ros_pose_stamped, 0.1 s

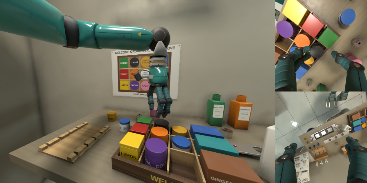R 476 -305 427, 0 0 -100, 0 100 0, 126, tips 0 -75 146, 12 74 147, -12 74 147. L 464 214 109, -1 0 -100, 57 82 0, 55, tips 0 37 145, 12 -35 146, -12 -36 146. Base. Head 40 8. Camera 178 60 220, 76 64 -14, 64 -77 0
right_pose: {position: {x: 0.4759, y: -0.3048, z: 0.4266}, orientation: {x: 0.001, y: 1.000, z: 0.002, w: 0.002}}
right_gripper: {position: 0.1261}
right_thumb: {thumb_x: 0.0000, thumb_y: -0.0749, thumb_z: 0.1456}
right_index: {index_x: 0.0115, index_y: 0.0736, index_z: 0.1467}
right_middle: {middle_x: -0.0115, middle_y: 0.0736, middle_z: 0.1467}
left_pose: {position: {x: 0.4641, y: 0.2142, z: 0.1087}, orientation: {x: -0.297, y: -0.955, z: 0.000, w: 0.005}}
left_gripper: {position: 0.0553}
left_thumb: {thumb_x: 0.0000, thumb_y: 0.0367, thumb_z: 0.1454}
left_index: {index_x: 0.0115, index_y: -0.0355, index_z: 0.1465}
left_middle: {middle_x: -0.0115, middle_y: -0.0358, middle_z: 0.1464}
base: {forward: 0.0000, left: 0.0000, turn_left: 0.000}
head: {pan: 0.700, tilt: 0.141}

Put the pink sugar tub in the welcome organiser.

right_pose: {position: {x: 0.4759, y: -0.3049, z: 0.4268}, orientation: {x: 0.001, y: 1.000, z: 0.003, w: 0.002}}
left_pose: {position: {x: 0.5165, y: 0.2452, z: 0.1077}, orientation: {x: -0.305, y: -0.952, z: -0.004, w: 0.003}}
left_gripper: {position: 0.0563}
left_thumb: {thumb_x: 0.0000, thumb_y: 0.0369, thumb_z: 0.1454}
left_index: {index_x: 0.0115, index_y: -0.0358, index_z: 0.1465}
left_middle: {middle_x: -0.0115, middle_y: -0.0362, middle_z: 0.1465}
base: {forward: -0.0002, left: -0.0001, turn_left: 0.000}
